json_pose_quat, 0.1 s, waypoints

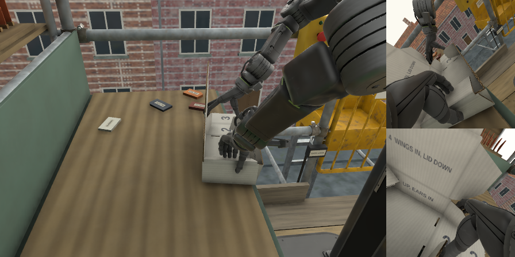R 409 -261 73, 6 25 -97, 97 -23 0, 81, tips 12 -16 99, 17 102 95, 3 104 94, -11 104 93, -24 100 76. L 426 -38 80, 9 -2 -100, -1 100 -2, 44, tips 12 -9 105, 18 -65 105, 4 -67 105, -11 -64 102, -23 -62 92. Base. Camera 605 507 559, -10 -83 -56, -99 11 1
{"right": {"position": [0.409, -0.261, 0.073], "rotation": [0.081, -0.776, -0.617, -0.103], "gripper": 0.081, "thumb": [0.012, -0.016, 0.099], "index": [0.017, 0.102, 0.095], "middle": [0.003, 0.104, 0.094], "ring": [-0.011, 0.104, 0.093], "little": [-0.024, 0.100, 0.076]}, "left": {"position": [0.426, -0.038, 0.080], "rotation": [0.044, -0.003, 0.999, -0.008], "gripper": 0.044, "thumb": [0.012, -0.009, 0.105], "index": [0.018, -0.065, 0.105], "middle": [0.004, -0.067, 0.105], "ring": [-0.011, -0.064, 0.102], "little": [-0.023, -0.062, 0.092]}, "base": [0.000, 0.000, 0.000]}

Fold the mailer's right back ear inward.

{"right": {"position": [0.409, -0.260, 0.072], "rotation": [0.081, -0.775, -0.618, -0.103], "thumb": [0.013, -0.010, 0.102], "index": [0.017, 0.098, 0.097], "middle": [0.003, 0.102, 0.096], "ring": [-0.011, 0.103, 0.094], "little": [-0.023, 0.099, 0.077]}, "left": {"position": [0.426, -0.039, 0.080], "rotation": [0.044, -0.004, 0.999, -0.008], "gripper": 0.029, "thumb": [0.013, -0.014, 0.105], "middle": [0.004, -0.066, 0.105], "ring": [-0.010, -0.064, 0.102]}}
